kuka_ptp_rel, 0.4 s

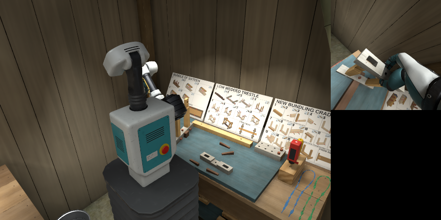R joints 52 26 79 27 -93 -24, 612 -422 292, 5 -17 -98, 96 28 0, 34, tips 15 22 124, 24 71 125, 6 71 125, -10 43 56, -22 42 51. Torso joints 422. Base. Camera -707 411 960, 70 -54 -47, -64 -77 -7

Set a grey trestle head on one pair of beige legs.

PTP_REL {A1 -1.04, A2 0.12, A3 0.27, A4 0.21, A5 0.79, A6 0.08}
GRIP(19.0)
